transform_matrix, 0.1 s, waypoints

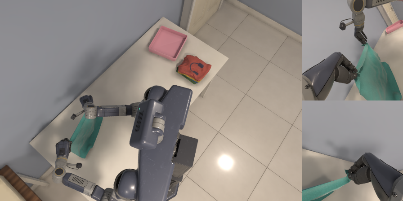R 542 -198 298, 10 -10 -99, 70 -70 14, 0, tips 14 36 125, 20 49 125, 4 48 125, -13 47 121, -28 49 109. L 543 62 295, 19 -47 -86, -32 80 -51, 0, tips 14 -36 125, 22 -48 125, 4 -49 126, -13 -47 122, -27 -49 109. Base. Camera -6 275 1747, 10 -40 -91, -96 -28 2
right matrix: 0.712 0.696 0.097 0.542 0.703 -0.704 -0.101 -0.198 -0.002 0.140 -0.990 0.298; gripper: 0.000; thumb: 0.014 0.036 0.125; index: 0.020 0.049 0.125; middle: 0.004 0.048 0.125; ring: -0.013 0.047 0.121; little: -0.028 0.049 0.109
left matrix: -0.927 -0.322 0.191 0.543 -0.374 0.799 -0.471 0.062 -0.001 -0.508 -0.861 0.295; gripper: 0.000; thumb: 0.014 -0.036 0.125; index: 0.022 -0.048 0.125; middle: 0.004 -0.049 0.126; ring: -0.013 -0.047 0.122; little: -0.027 -0.049 0.109
base: 0.000 0.000 0.000

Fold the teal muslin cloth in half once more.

right matrix: 0.704 0.703 0.102 0.542 0.710 -0.696 -0.107 -0.198 -0.005 0.148 -0.989 0.300; gripper: 0.001; thumb: 0.016 0.053 0.119; index: 0.020 0.040 0.123; middle: 0.004 0.045 0.124; ring: -0.013 0.048 0.122
left matrix: -0.929 -0.321 0.186 0.543 -0.371 0.799 -0.473 0.062 0.004 -0.508 -0.861 0.299; thumb: 0.016 -0.052 0.119; index: 0.021 -0.040 0.121; middle: 0.005 -0.044 0.123
